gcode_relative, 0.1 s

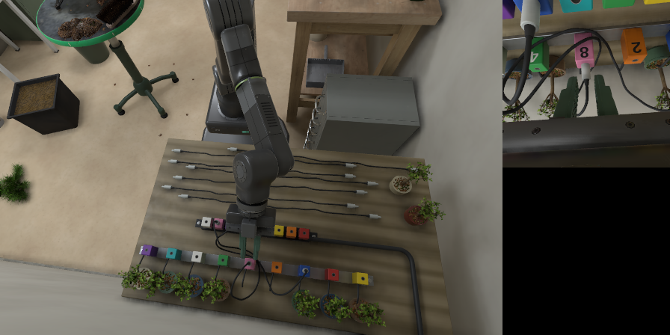R 727 167 90, 70 -1 -71, 1 100 0, 20. Base. Camera 784 221 740, -40 -11 -91, -11 99 -7

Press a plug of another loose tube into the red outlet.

G91 G1 X-17.4 Y0.8 Z17.5
